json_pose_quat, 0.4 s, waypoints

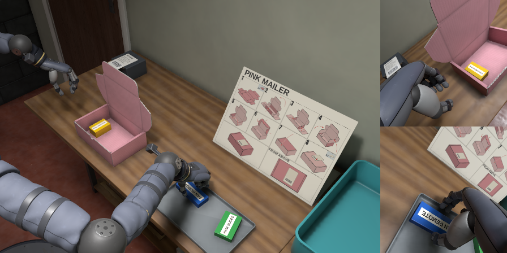R 566 -403 818, 0 0 -100, 100 -6 0, 52, tips 15 14 124, 23 80 125, 6 80 125, -10 40 66, -22 39 60. L 494 194 923, -9 -24 -97, -93 36 0, 24, tips 15 -27 124, 21 -66 125, 4 -66 125, -12 -67 121, -28 -69 109. Base. Camera 41 -922 1750, 52 53 -67, 71 -71 0
{"right": {"position": [0.566, -0.403, 0.818], "rotation": [0.002, -0.729, -0.684, 0.000], "gripper": 0.052, "thumb": [0.015, 0.014, 0.124], "index": [0.023, 0.080, 0.125], "middle": [0.006, 0.080, 0.125], "ring": [-0.010, 0.040, 0.066], "little": [-0.022, 0.039, 0.060]}, "left": {"position": [0.494, 0.194, 0.923], "rotation": [0.108, 0.561, -0.817, 0.074], "gripper": 0.024, "thumb": [0.015, -0.027, 0.124], "index": [0.021, -0.066, 0.125], "middle": [0.004, -0.066, 0.125], "ring": [-0.012, -0.067, 0.121], "little": [-0.028, -0.069, 0.109]}, "base": [0.000, 0.000, 0.000]}

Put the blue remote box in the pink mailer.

{"right": {"position": [0.566, -0.402, 0.797], "rotation": [0.001, -0.729, -0.684, 0.000], "thumb": [0.015, 0.013, 0.124], "little": [-0.021, 0.039, 0.059]}, "left": {"ring": [-0.012, -0.066, 0.122]}}
